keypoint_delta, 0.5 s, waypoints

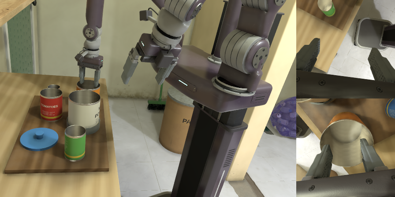R -187 482 1050, -1 100 0, -99 -1 17, 55. L 27 258 635, -25 93 28, 88 9 47, 94. Base. Camera 632, 7 45 89, 99 -15 0

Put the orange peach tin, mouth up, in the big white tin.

R500517500520501497479500504 L500500500499500500499500500 B500500500
